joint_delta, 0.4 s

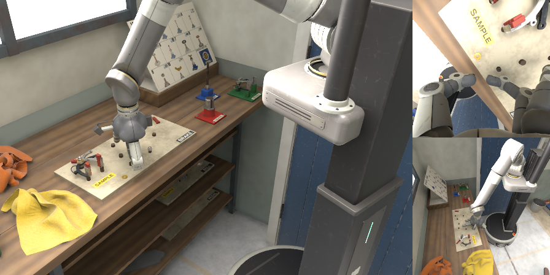R joints -63 56 -14 98 16 34 41, 403 429 55, 0 -1 -100, 96 -29 0, 19, tips 0 -22 158, 30 125 157, 0 20 160, -30 123 158. Torso joints 912. Base. Camera -490 849 768, 66 -52 -54, -61 -80 2

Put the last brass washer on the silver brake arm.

R483543500440500516521499t500500501i500501500m500500501r500502499 B500500500
